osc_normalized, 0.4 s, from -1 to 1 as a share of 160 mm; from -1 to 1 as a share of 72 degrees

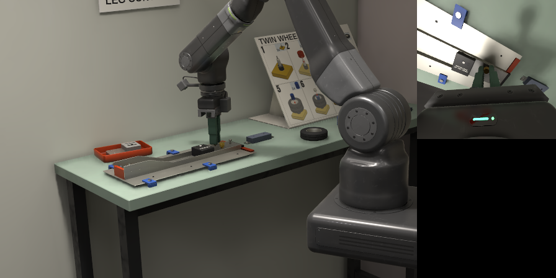R 533 -179 40, -1 0 -100, 12 -99 0, 11. Camera -296 1410 535, 45 -85 -27, -89 -46 -5

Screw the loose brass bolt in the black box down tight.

[0.000, 0.000, 0.000, 0.000, 0.000, -0.087, 0.52]
